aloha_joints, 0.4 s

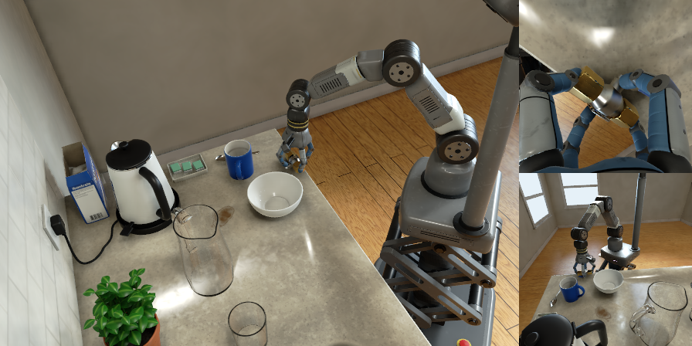R joints -12 29 90 5 56 55, 446 106 23, 8 9 -99, 70 -72 -1, 68, tips 0 -38 122, 29 0 121, 0 43 124, -24 0 119. Torso joints 150. Camera 13 1116 991, 36 -65 -67, -91 -40 -10
[-0.203, 0.500, 1.569, 0.092, 0.973, 0.956, 0.54, 0.000, -0.038, 0.122, 0.029, 0.000, 0.121, 0.000, 0.043, 0.124, -0.024, 0.000, 0.119, 0.150]

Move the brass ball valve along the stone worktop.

[-0.193, 0.483, 1.610, 0.094, 0.951, 0.943, 0.58, 0.000, -0.042, 0.122, 0.032, 0.000, 0.121, 0.000, 0.047, 0.124, -0.027, 0.000, 0.119, 0.150]
